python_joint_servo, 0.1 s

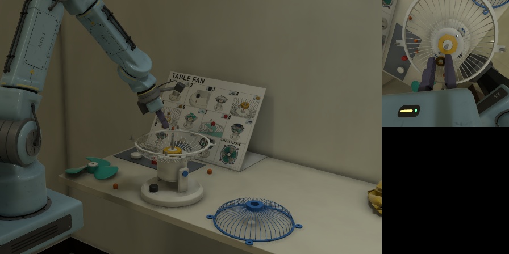R joints -19 23 -31 124 -23 17 -129, 515 -106 227, 32 -33 -89, -72 -70 0, 19. Torso joints 542. Camera -748 -1129 735, 77 56 -30, 60 -80 2
arm.servo_j([-0.336, 0.403, -0.547, 2.167, -0.393, 0.298, -2.257])
arm.gripper.move(0.019)
torso.move(0.542)

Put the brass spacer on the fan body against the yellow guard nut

arm.servo_j([-0.335, 0.393, -0.562, 2.184, -0.398, 0.293, -2.249])
arm.gripper.move(0.000)
